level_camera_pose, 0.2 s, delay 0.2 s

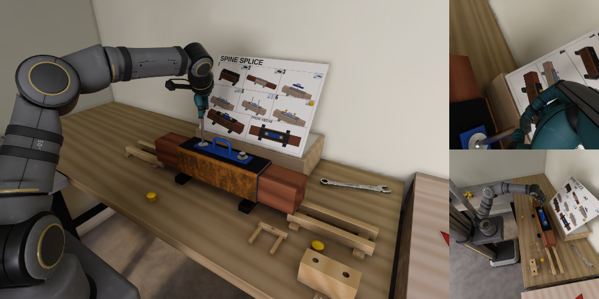R -73 301 756, 0 100 0, 8 0 100, 5, tips 15 26 90, 15 50 91, 5 37 53. Base. Camera 1348, -1 48 88, 100 2 0
R482575439500600500508500600005t500500500i500500500m500500500 B500500500

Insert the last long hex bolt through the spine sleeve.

R482578439500600501505499600000t501506498i502492496
